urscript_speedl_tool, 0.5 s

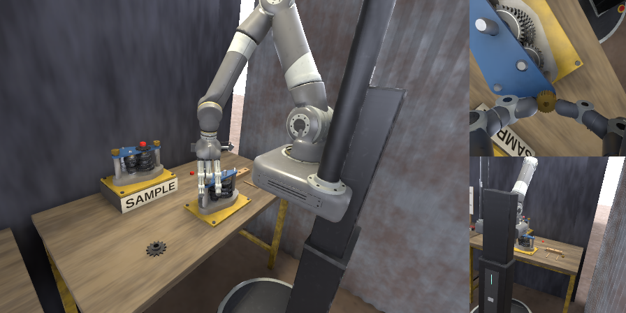R -77 416 765, 0 100 0, 23 0 -97, 21, tips 0 -25 158, 30 114 166, 0 19 160, -30 111 168. Base. Camera 589, 3 37 93, 100 -9 0

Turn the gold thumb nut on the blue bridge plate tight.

speedl(in_tool([-0.004, -0.001, 0.001, 0.00, 0.01, 2.19]), a=5)
rq_move(245)
set_thumb([0.000, 0.000, 0.000])
set_index([0.000, -0.022, 0.012])
set_middle([0.000, 0.000, 0.000])
set_ring([0.000, -0.003, 0.003])
set_base([0.000, 0.000, 0.000])
